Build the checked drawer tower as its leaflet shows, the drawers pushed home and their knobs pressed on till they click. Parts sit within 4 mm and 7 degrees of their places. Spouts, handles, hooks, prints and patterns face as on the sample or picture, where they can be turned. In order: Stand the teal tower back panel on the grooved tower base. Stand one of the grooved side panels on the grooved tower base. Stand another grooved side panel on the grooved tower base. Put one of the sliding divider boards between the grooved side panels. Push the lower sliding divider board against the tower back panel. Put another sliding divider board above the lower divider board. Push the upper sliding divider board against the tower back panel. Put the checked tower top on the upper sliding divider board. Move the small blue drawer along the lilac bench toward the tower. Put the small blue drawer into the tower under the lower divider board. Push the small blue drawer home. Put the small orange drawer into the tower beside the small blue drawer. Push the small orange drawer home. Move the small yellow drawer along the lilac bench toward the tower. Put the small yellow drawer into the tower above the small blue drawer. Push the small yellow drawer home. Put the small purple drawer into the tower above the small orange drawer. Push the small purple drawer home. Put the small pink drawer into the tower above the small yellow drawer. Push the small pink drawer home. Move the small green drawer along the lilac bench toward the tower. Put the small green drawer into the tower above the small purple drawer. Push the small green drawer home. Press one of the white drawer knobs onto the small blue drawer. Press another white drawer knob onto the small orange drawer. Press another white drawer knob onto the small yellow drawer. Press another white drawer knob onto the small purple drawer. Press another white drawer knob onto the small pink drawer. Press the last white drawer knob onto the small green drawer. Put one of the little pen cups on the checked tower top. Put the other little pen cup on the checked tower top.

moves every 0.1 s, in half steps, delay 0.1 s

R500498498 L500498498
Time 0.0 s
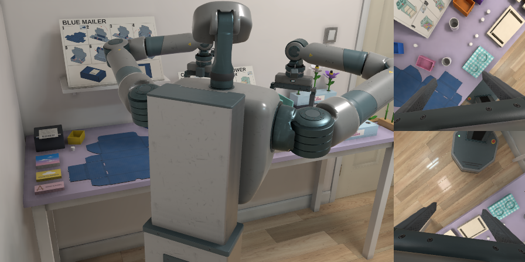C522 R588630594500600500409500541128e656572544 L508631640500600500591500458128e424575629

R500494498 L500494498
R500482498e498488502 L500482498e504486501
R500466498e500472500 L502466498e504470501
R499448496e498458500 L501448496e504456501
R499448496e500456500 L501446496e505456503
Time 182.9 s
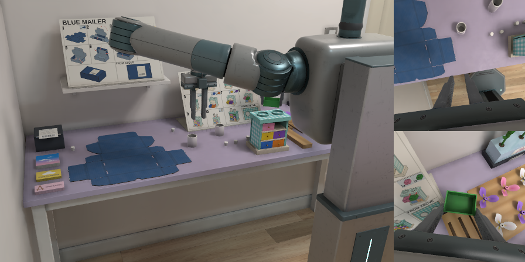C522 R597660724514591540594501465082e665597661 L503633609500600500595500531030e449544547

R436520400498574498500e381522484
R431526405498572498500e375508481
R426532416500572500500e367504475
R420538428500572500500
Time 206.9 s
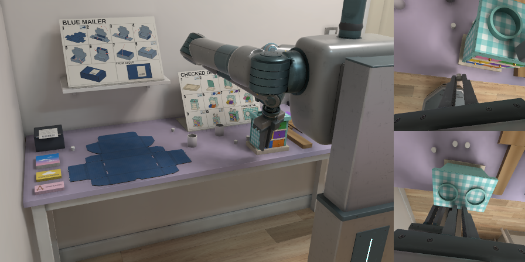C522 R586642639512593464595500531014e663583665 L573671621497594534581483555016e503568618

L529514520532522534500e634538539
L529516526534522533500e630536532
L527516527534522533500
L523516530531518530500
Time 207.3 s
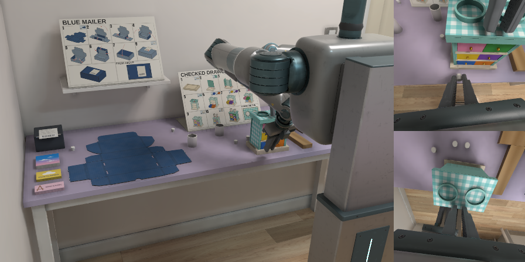C522 R586642639512593464595500531014e663583665 L578674624485584553591491541016e527574626

L517516529524514523500
L505514530516508515500
L496508528
L494504518
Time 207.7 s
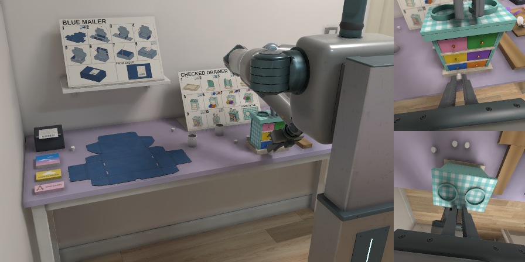C522 R586642640511593464595500531014e663582665 L581677631478571567595500531016e543580628

L495500507
hold
hold
hold
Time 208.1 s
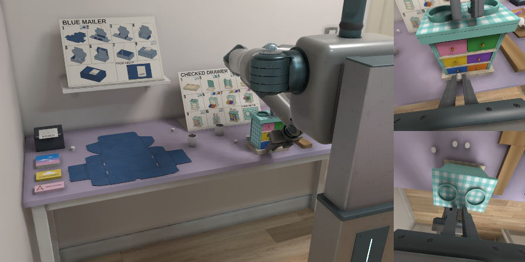C522 R586642640511593464595500531014e663582665 L581677632478570568595500531016e542580628

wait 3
L497500497
hold
hold
L500498498
hold
hold
R498502498 L498496498500502500500
R498508498
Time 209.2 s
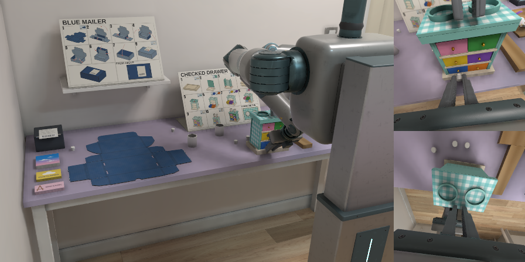C522 R586642640511593464595500531014e663582665 L581678632478570567595500531016e542580628

R497514497 L496496501
R499520496
R499522496 L497498505
R501526496 L495498507
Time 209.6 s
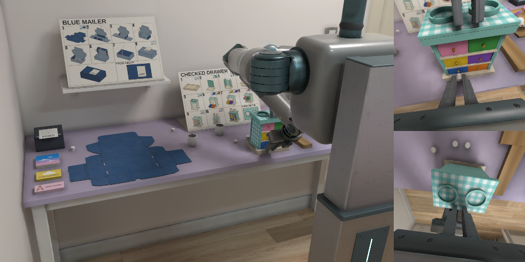C522 R586643639511593464595500531014e663583664 L580677633479570568595500530016e541579628

R501528496 L494498512
L493500514
R501528494 L494500518
L492502520
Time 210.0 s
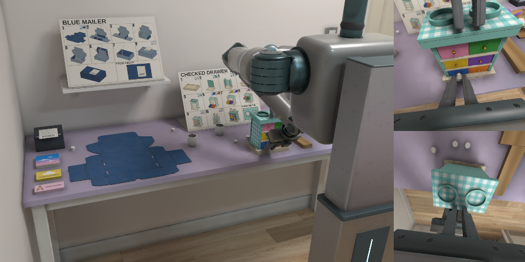C522 R586643639511593465595500531014e662583664 L579677634479570568595500530016e540578628

R502528491 L492502520
L491502523
hold
hold
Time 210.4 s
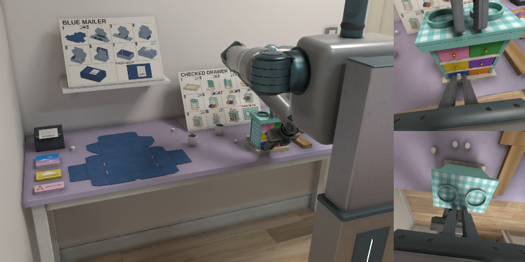C522 R586643639511593465595500531014e662583664 L579677636479571567595500530016e539577628

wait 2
L495500513
R501528494 L497500507
L500498498
L502498491
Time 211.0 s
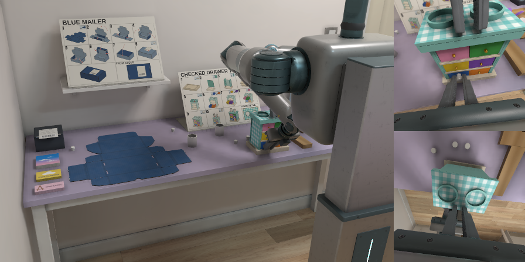C522 R586643639511593465595500531014e662583664 L579677636479571567595500530016e539577628

R501528496 L503496485
L504498483
L503498487
hold
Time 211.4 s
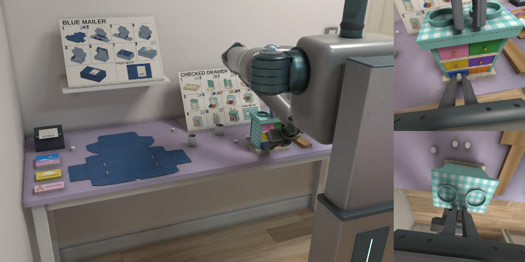C522 R586643639512593464595500531014e662583665 L580677634479571568595500530016e540578628

hold
hold
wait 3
L496498501
hold
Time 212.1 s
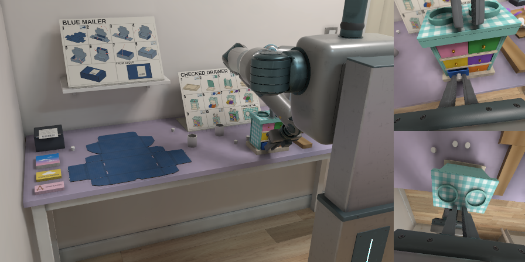C522 R586643639512593464595500531014e662583664 L580677633479571568595500530016e540579628

hold
L500500500
L500500500
hold
L498500502
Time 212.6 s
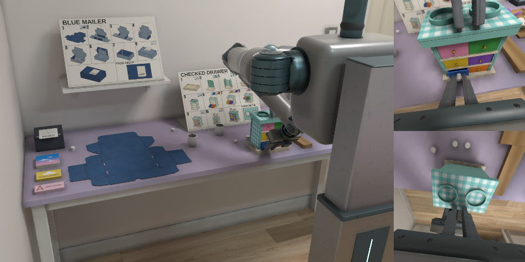C522 R586643639512593464595500531014e662583664 L580677633479571568595500530016e540578628

L496500509
L493498514
L493498516
L495498513
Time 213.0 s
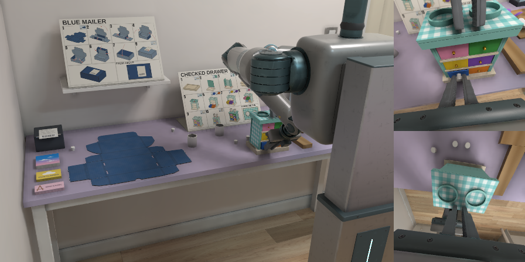C522 R586643639512593464595500531014e662583664 L579677635479570568595500530016e539577628

hold
L497500505
L498500502
L498500500502500500510
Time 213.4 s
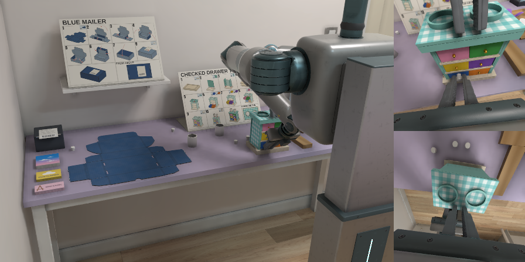C522 R586643639511593465595500531014e662583664 L579677636479571567595500530016e539577628

hold
hold
hold
L501496496
L503488487
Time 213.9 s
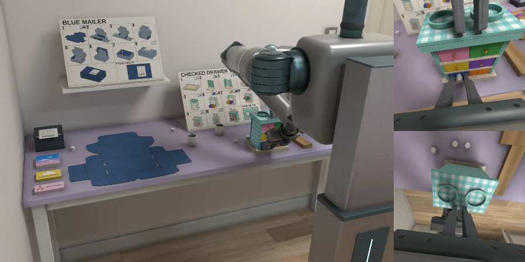C522 R586643639512593464595500531014e662583664 L579677636479570568595500530026e539577628

L504476474
L506464464499498496500
L499458457497488486500
L484462456493474471500
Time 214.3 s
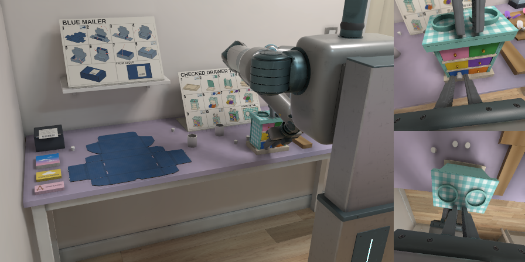C522 R586643639512593464595500531014e662583664 L580673632479571568595499530026e540576628

L468468458490462457497
L461474462489456449500
L458474467488454447500
L457474475488452445500
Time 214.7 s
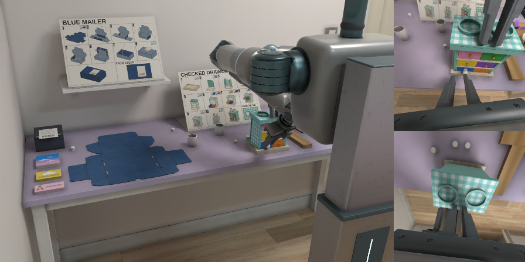C522 R586643639512593464595500531014e662583664 L576667625483578560585481549023e525576626

L454474488488452445500
L451474503488452445500e340484417
L447474520488452447500e341476405
L447472537488454447500e346472391
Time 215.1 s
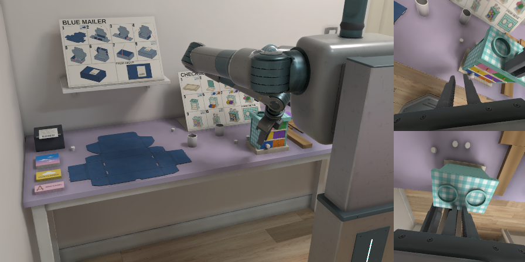C522 R586643639512593464595500531014e662583664 L567662622496587549554460575023e491574611

L444472550488454445500e356472379
L443472558490454445500
L444474562490452445500
L449480563488452445500
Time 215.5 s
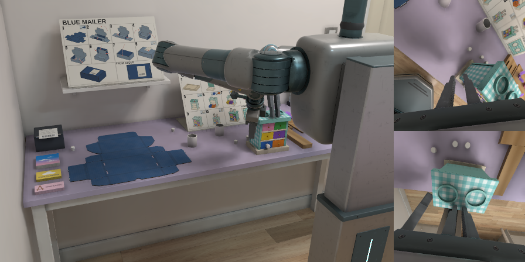C522 R586643639512593464595500531014e662583664 L558657631512589543516455588023e468570590

L457492565488452445500
L466504565488452445500
L474518567490452447500e469542443
L482532568490452447500e483550461
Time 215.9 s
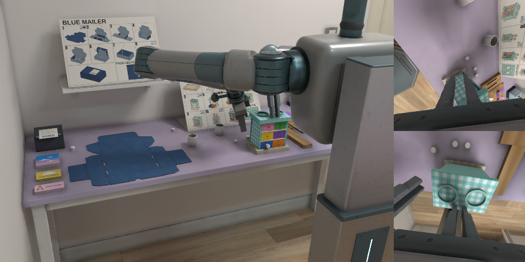C522 R586643639512593464595500531014e662583664 L550656642528586542475464590023e459574576

L491544570490452447500
L495554571490452445500
L499562568490456449500
L501568559492460455500
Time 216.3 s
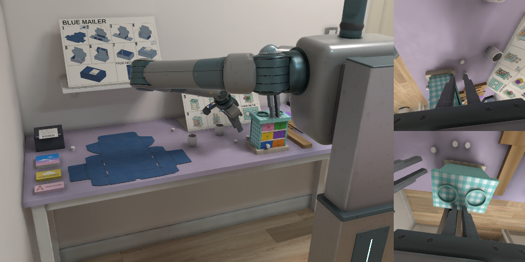C522 R586643639512593464595500531014e662583664 L548664654542578547441484579023e458586572

L502562545494470466500
L504552526496482480500
L503536512
hold
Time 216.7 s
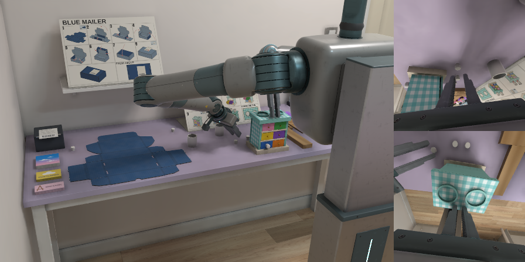C522 R585643639512593464595500531014e662583664 L548673661548571551428500569023e460595571

hold
hold
hold
L502500500
hold
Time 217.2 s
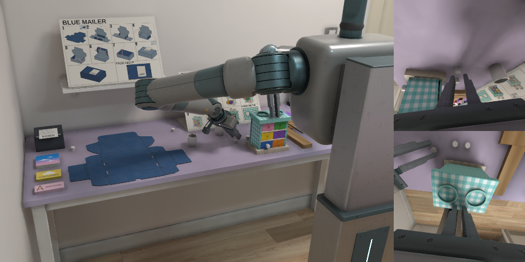C522 R585643639512593464595500531014e662583664 L548676662548571551427500568023e461597571

L504500499
L504500501
hold
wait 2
L502510498e503502503
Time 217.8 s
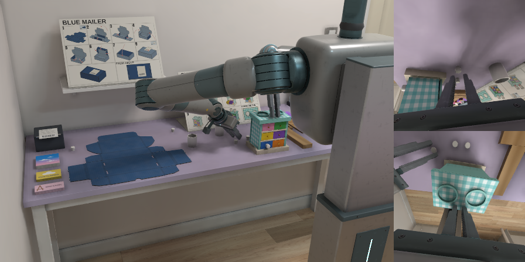C522 R585643639512593464595500531014e662583664 L549676662548571551427500568023e461597571

L502518498502500500500e504510501
L500528498e506516501
L500530500e506518501
L500526500e507514503
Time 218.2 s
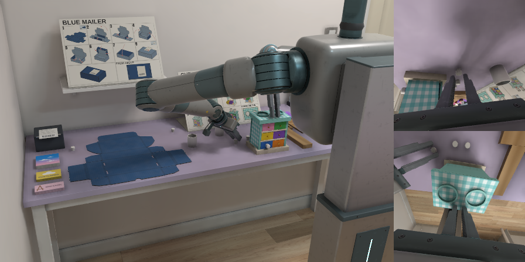C522 R585643639512593464595500531014e662583664 L549678662548570552427500568023e461598571

L502518500e505510503
Le503502503
hold
hold
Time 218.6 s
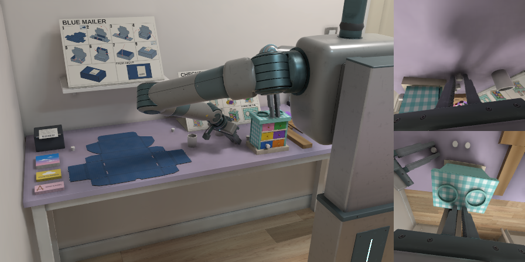C522 R585643639512593464595500531014e662583664 L549682662548570552427500568023e462600571

hold
L500500500500498500477
hold
hold
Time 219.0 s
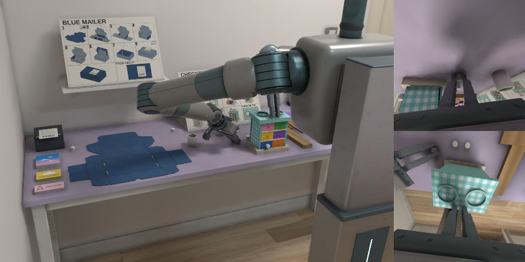C522 R585643639512593464595500531014e662583664 L549682662548570552427500568016e462601571

hold
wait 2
L500488500
L502474498500502500500
L506462490501506504500
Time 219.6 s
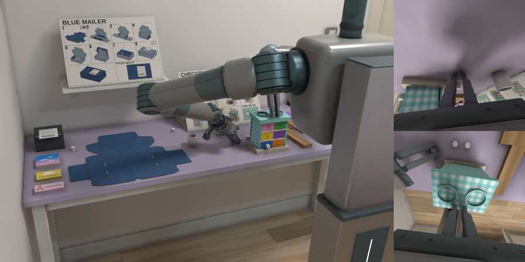C522 R585643639512593464595500531014e662583664 L549680662548570553427500568016e462600570

L513458475501512512500
L523460450503522524500
L532462423506532536500e491466506
L541464401511540547500e495464513
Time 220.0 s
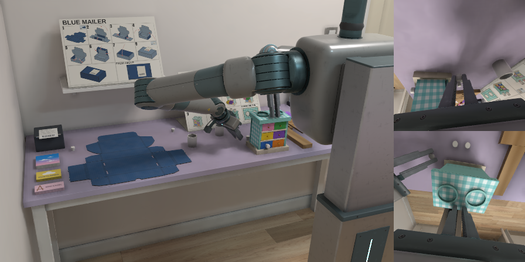C522 R585643639512593464595500531014e662583664 L551674656546574550433492574016e460596570

L546462387512546553500e504462528
L548460385512548555500e514460544
L548460387510550555500
L546466397510550555500
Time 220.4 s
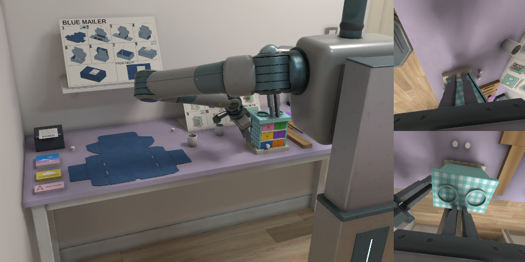C522 R585643639512593464595500531014e662583664 L560666634532583545465467588016e461589576

L546474414511550557500
L547486436511548557500
L550494456511548557500e612480633
L552504474511548557500
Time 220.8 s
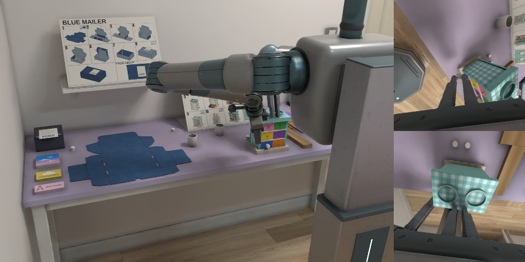C522 R585643639512593464595500531014e662584664 L568663621516589544506455589016e474586594

L551510489511550557500
L551518501511548557500
L552522513511548557500
L554526523513548557500
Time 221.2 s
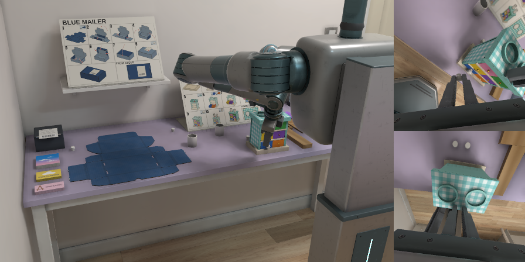C522 R585643639512593464595500531014e662583664 L575665620501588547542457580016e493584611

L554528529513548557500e662482572
L555530535512548555500
L555530537510548555500
L555530537510548555500
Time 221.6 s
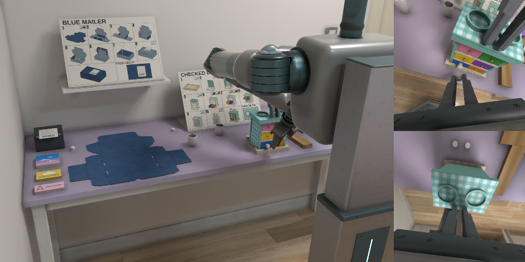C522 R585643639511593464595500531014e662583664 L586671627485581557579475556016e529581626

L553528535512548553500
L543526535510540545500
L530522534507530533500e566510502
L511516532504516518500e514518497
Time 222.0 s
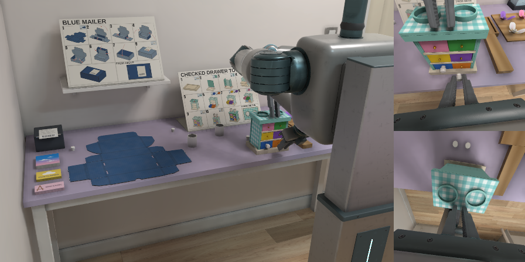C522 R585643639511593464595500531014e662583664 L594675632479572566593495535016e548581628

L498512529e479520497
L492506520e477512497
Le485504499
hold
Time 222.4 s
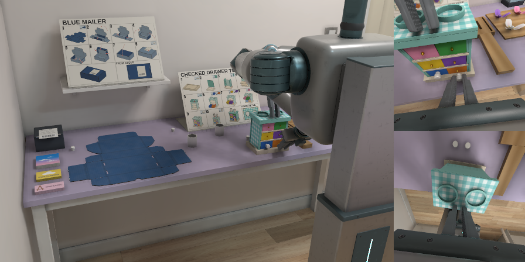C522 R585643639511593464595500531014e662583664 L594677637478571567595500531016e549583628

hold
hold
hold
L498500498
L496500499
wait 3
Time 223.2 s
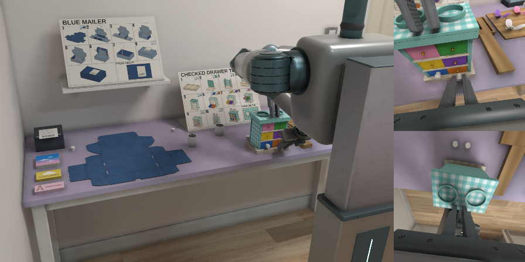C522 R585643639511593464595500531014e662583664 L594677637479571567595500531016e548583628

R503530495 L496498499
R505530493 L496498499500502500500
L494498501
L497500503
L497500505
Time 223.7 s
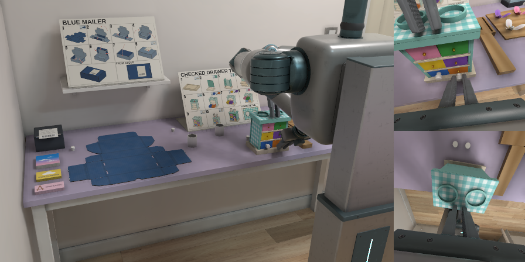C522 R585643639511593465595500531014e662583664 L593677637479571568595500530016e547583628

L497500507
L496498509
L494498512
R505530493 L493500516
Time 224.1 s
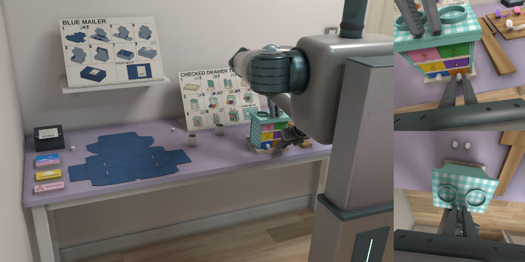C522 R585643639511593465595500531014e662583664 L593677638479571568595500530016e547582628

R506530490 L492502520
L493504522
R506530488 L491504523
L489504523
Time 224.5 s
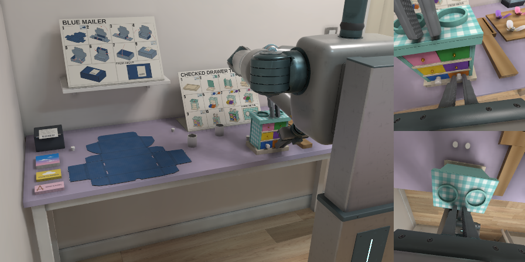C522 R585643639511593466595500531014e663583664 L593677640480571567596500530016e546581628

hold
hold
R506530488
L491502516
R506530490 L494502508
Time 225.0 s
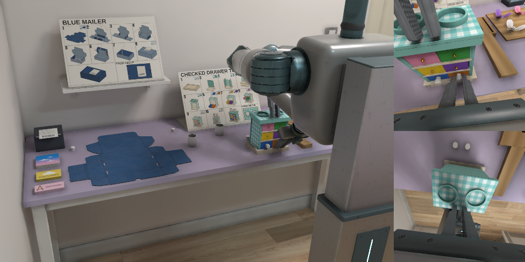C522 R585643639511593466595500531014e663583664 L593677640480572567596499529016e545581628

R505530493 L498500498
L500500492
L501498487
L502498483
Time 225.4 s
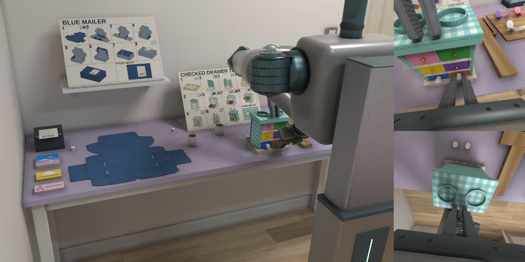C522 R585643639511593465595500531014e662583665 L593677640479571568595500530016e546581628

L503498487
hold
hold
hold
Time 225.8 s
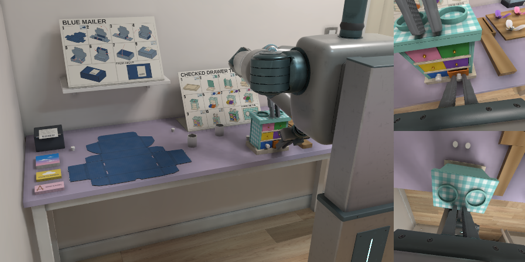C522 R585643639511593465595500531014e662583665 L593677638479571568595500530016e547582628

L497500505
L496500511
L493500516
L493500514
L496500509
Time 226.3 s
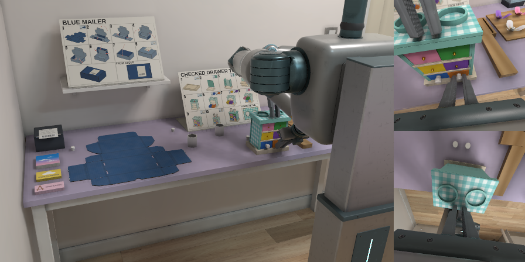C522 R585643639511593465595500531014e662583664 L593677640479571568595500530016e546582628

hold
L498500502
L500500500500500500510
L500500498
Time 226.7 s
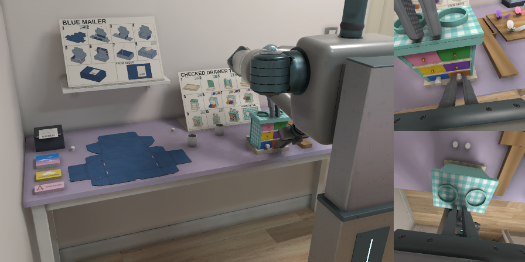C522 R585643639511593465595500531014e662583664 L592677640479571567595500530027e546581628

hold
hold
L500498498
L502490491
L504480481
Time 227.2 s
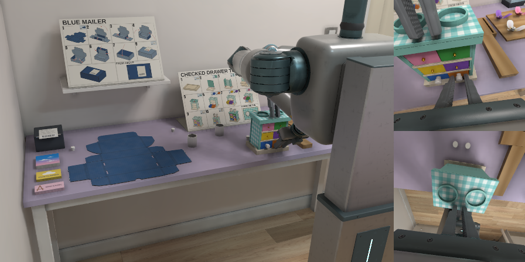C522 R585643639511593465595500531014e662583664 L593677640479571567595500530026e546581628

L505466466500498498500
L500458453499494494497
L477458444494484483500
L449464440489474470500
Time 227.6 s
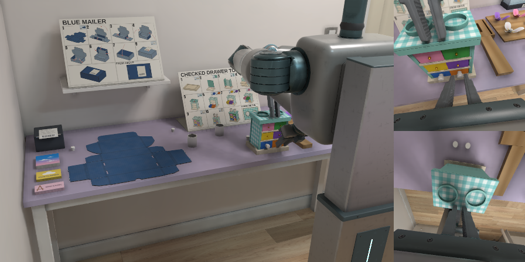C522 R585643639511593465595500531014e662583664 L593671634480572567595498532023e545580628

L425470439484464458500
L411472442481460453500
L405478460480458449500
L400484486480456449500
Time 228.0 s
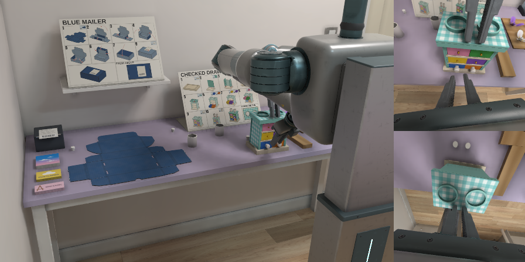C522 R586643639511593465595500531014e662583664 L581666623486582555583480552023e517579623

L400494519481458451500
L399502543481458453500
L399506560483460453500
L397508568483460451500
